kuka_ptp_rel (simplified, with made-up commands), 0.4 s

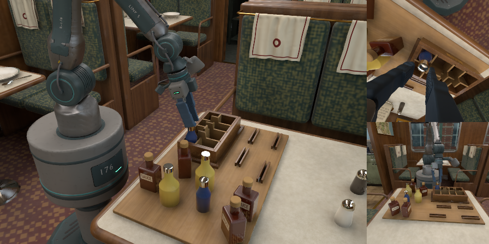R joints -25 5 135 0 23 2, 410 179 137, 27 13 -95, -39 92 1, 31. Torso joints 49. Base. Camera 901 -526 619, -52 69 -50, 80 60 -1

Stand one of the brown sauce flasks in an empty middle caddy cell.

PTP_REL {A1 6.82, A2 0.66, A3 -8.07, A4 2.95, A5 6.73, A6 -7.38}
GRIP(39.2)
